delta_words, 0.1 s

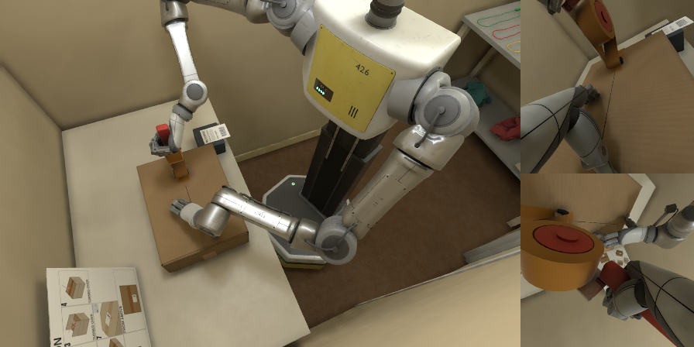R -338 779 525, -94 20 -27, 34 47 -81, 0, tips 23 67 113, 22 44 80, 6 38 77, -10 33 72. L -195 1000 368, 0 100 -1, 82 0 -58, 104, tips 6 40 114, 25 -142 112, 6 -143 112, -12 -143 108. Base. Camera 1886, 2 87 49, 100 -2 0

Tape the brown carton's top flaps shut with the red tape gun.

R left 1 down 3 tipleft 1t505521481i501502478m499508478r498512478 L right 1 down 9 tipaway 1 tipright 1 close 1t500495504i500500500m501508505r500500501 B500500500
